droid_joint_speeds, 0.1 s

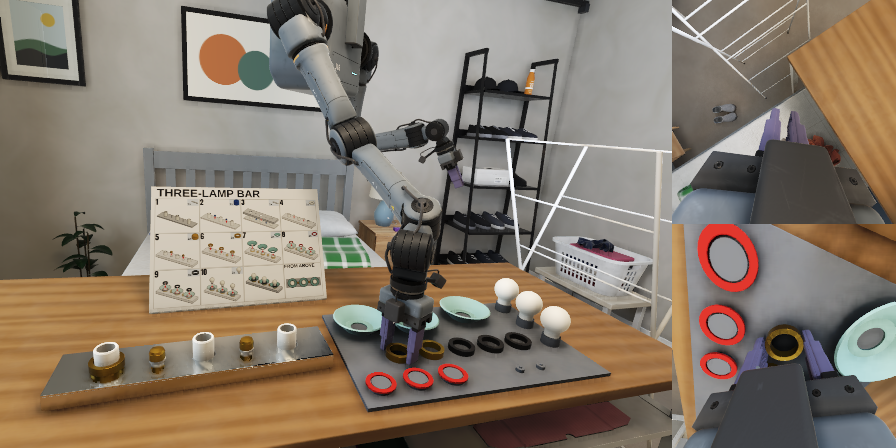R joints 30 -1 51 46 47 -56 22, 440 -464 24, 0 0 -100, -94 35 0, 51. L joints -14 10 1 124 -5 -82 4, 438 301 271, 48 13 -87, -4 -98 -17, 14. Torso joints 780. Base. Camera 558 -1138 446, -37 90 -26, 92 40 8

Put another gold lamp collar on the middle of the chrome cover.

[-0.03, -0.04, -0.07, 0.17, 0.14, -0.11, -0.10, 0.52, 0.00, 0.00, 0.00, 0.00, 0.00, 0.00, 0.00, 0.85, 0.000, 0.000, 0.000, 0.00]
